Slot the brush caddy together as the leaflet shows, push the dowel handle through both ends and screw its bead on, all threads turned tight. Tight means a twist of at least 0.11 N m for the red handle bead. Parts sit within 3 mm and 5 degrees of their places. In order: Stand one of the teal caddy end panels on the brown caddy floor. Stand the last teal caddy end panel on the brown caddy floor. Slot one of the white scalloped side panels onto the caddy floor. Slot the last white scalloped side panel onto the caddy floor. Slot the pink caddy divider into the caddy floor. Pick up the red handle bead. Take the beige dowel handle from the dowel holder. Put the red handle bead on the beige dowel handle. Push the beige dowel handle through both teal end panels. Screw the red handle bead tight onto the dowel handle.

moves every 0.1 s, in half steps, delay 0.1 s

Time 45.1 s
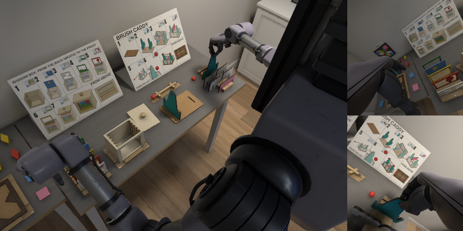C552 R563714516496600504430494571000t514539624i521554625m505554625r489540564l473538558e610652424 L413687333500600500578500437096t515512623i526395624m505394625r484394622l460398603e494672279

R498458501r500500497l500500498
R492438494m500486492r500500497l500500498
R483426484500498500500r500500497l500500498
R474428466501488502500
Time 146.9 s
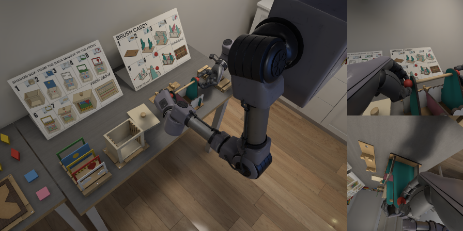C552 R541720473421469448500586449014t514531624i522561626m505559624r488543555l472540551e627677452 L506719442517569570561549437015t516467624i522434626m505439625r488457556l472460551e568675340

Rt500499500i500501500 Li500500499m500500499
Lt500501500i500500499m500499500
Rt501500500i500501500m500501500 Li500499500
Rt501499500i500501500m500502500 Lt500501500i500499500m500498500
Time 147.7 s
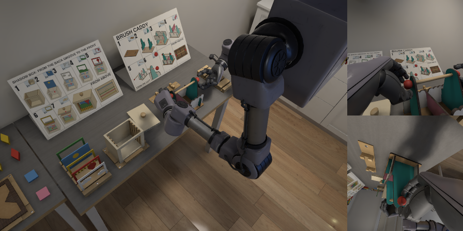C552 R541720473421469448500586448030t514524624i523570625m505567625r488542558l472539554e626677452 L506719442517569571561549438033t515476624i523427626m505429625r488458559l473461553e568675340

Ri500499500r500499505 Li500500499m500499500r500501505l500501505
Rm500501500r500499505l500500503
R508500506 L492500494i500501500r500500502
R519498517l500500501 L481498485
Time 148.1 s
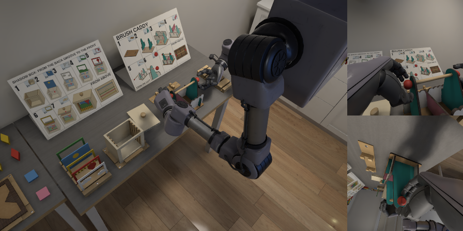C552 R541720473421468448500585448031t515524624i523570625m505569625r489540565l473538559e626677452 L506719442517568571561549438039t515480624i523426625m505426625r489460565l473463559e568675340

R529486521r500500501 L476486474
R535468521 L476466467
R538454516 L479454464
R540446516 L481446464
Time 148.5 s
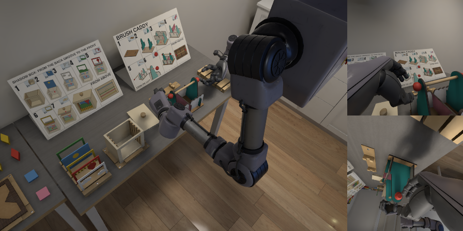C552 R547715478421469448500586448031t515524624i523570625m505569625r489540566l473538559e632676455 L501714435517569571561549438039t515480624i523427626m505426625r489460566l473462559e563674333

R534452511 L483452469
R526462509 L487464477
R514476506 L492476486
hold
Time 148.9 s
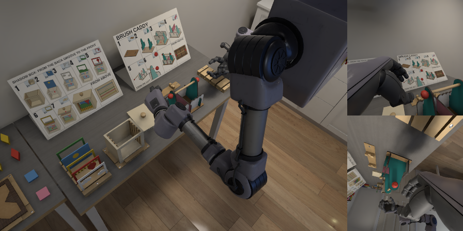C552 R554706480421469448501586448031t515524624i523570625m505569625r489540566l473538559e644674457 L497705429517569571561549437039t515480624i523427626m505426625r489460566l473462559e559671323

R502498499
hold
hold
hold
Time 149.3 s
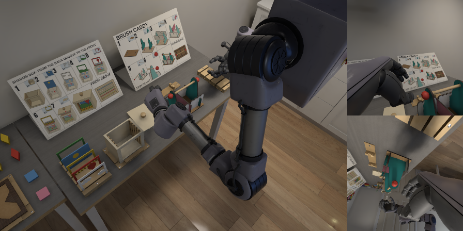C552 R554705480421469448500586448031t515524624i523570625m505569625r489540566l473538559e645674457 L497704429517569571561549438039t515480624i523427626m505426625r489460566l473462559e559671322

hold
hold
hold
hold
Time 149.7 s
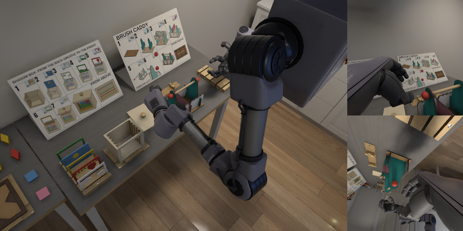C552 R554705480421469448500586448031t515524624i523570625m505569625r489540566l473538559e645674457 L497704429517569571561549438039t515480624i523427626m505426625r489460566l473462559e559671322

done
